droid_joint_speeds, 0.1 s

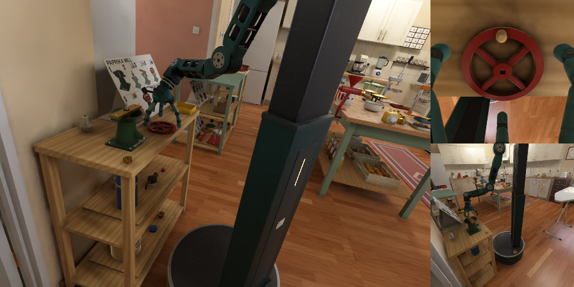R joints -6 14 66 41 -81 85, 445 108 42, 0 0 -100, 7 -100 0, 146, tips 0 -82 153, 70 41 152, -70 41 153. Torso joints 829. Base. Camera -400 632 438, 62 -66 -43, -67 -73 15

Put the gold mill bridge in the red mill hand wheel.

[-0.05, -0.19, 0.85, 0.00, -0.39, 0.39, 0.06, 0.000, 0.039, 0.000, -0.040, -0.020, 0.000, 0.038, -0.021, -0.001, 0.000, 0.000, 0.000, 0.00]
